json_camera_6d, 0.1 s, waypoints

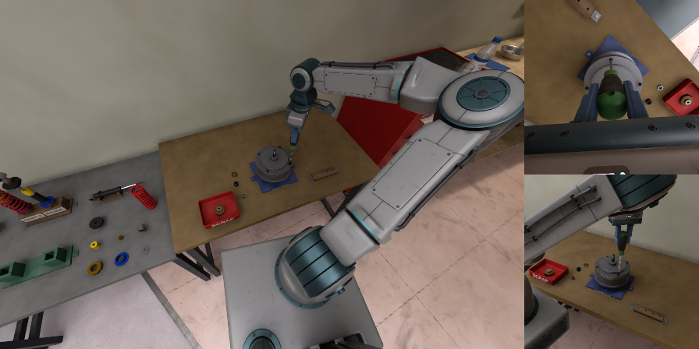R 121 -140 735, 0 58 82, -39 75 -53, 31. Base. Head -12 55. Camera 797, 0 -57 -82
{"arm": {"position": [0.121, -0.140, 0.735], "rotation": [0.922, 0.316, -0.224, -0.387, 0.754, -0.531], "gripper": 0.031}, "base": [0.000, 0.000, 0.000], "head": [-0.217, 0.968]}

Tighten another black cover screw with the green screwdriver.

{"arm": {"position": [0.121, -0.138, 0.737], "rotation": [0.467, 0.721, -0.512, -0.884, 0.375, -0.277], "gripper": 0.022}, "base": [0.000, 0.000, 0.001], "head": [-0.216, 0.968]}
